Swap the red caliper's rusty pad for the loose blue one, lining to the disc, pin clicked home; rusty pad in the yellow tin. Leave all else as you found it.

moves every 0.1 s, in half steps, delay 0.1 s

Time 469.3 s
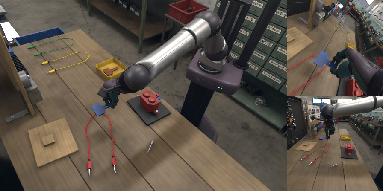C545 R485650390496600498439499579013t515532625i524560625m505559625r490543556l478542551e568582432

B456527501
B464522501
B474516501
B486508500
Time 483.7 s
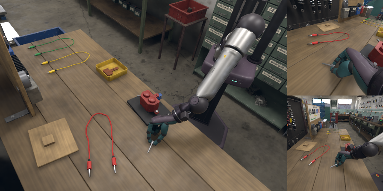C545 R526681367478584450409500540001t516535624i516557625m506543571r490540563l479539557e609583435

Rt500506498m500500497r500500497l500500498
Rm500500497l500501498
Rm500500497r500501498
hold
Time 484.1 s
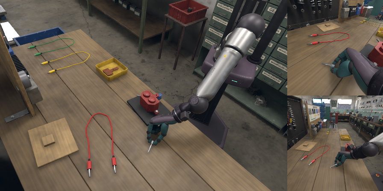C545 R526681367478584450409500540001t516534624i516558626m506544567r491540560l479540554e609583435

hold
hold
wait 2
R499472502502500501500
R500444508504498499500
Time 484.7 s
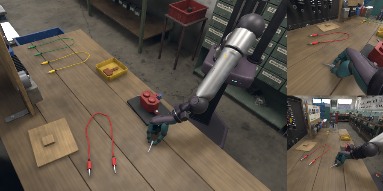C545 R526681367478584450409500540001t516534624i516558626m506544566r491541559l479540553e609583435

R501414525517494499500
R503402545530490497500
R505394560541486496500
R505394564545484495500t501507498i501492497m500501500r499501499e488448574
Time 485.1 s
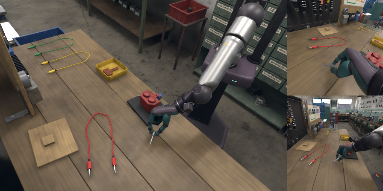C545 R527665373481590462407495536001t515535624i516558626m506544566r491541559l479540553e608573446

R505400564545484495500t501508498i501491497m500501499l500501499
R506408562545484495500t501510497i501490496m500501498r499501498
R505426558547484496500t502511497i502490496r500501498l500501498
R504444554547484496500t502513496i502489496m500500498r500501498
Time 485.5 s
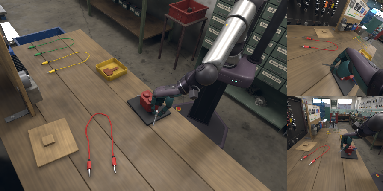C545 R528651383485597482404490526002t515534624i516557625m506545565r490542558l478541553e607568454

R503462551548484494500i502488496
R504476549546484493500t501511497i501490497
R505484545545484495500t501507498i501494498
R505492545545484495500t501506499i501495499m500500501
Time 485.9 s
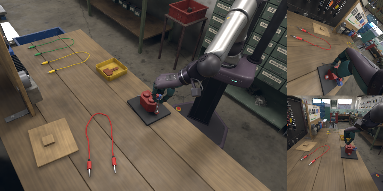C545 R528645393489599508402488514001t516535624i516557625m506545563r490543556l478542551e607566457

R504496543547484496500i501495498r500500501l500499501
R504500543547484496500m500500502
R504502543547484496500r500499502l500499502
R505502544545484495500
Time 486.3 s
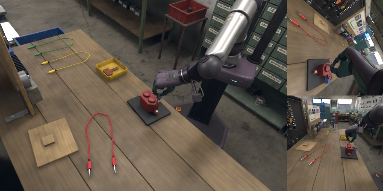C545 R529644402489592537401488499002t516534625i516558625m506545565r490542558l478541552e607567456

R505502544545484495500
R505504544545484495500
R505508545547484496500
R505512545545484497500e497508491
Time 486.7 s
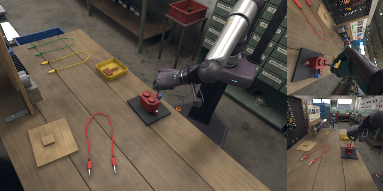C545 R530644409487582556401492489002t516535625i516558625m506545565r490542559l478540553e608567454

R505520545543486496500e495508490
R504526541537488497500
R503532530526492497500
R503530518
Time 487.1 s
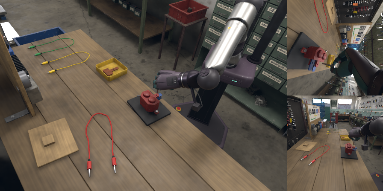C545 R530648417483565574402499479002t516535625i516558625m506545565r490542559l478540553e607569452

R501520509
hold
hold
hold
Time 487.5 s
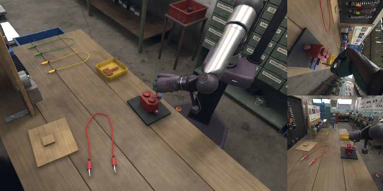C545 R531651418483563575402499478002t516535625i516558625m506545565r490542559l478540553e607570451

hold
hold
hold
R499504502
R499508502502500501500
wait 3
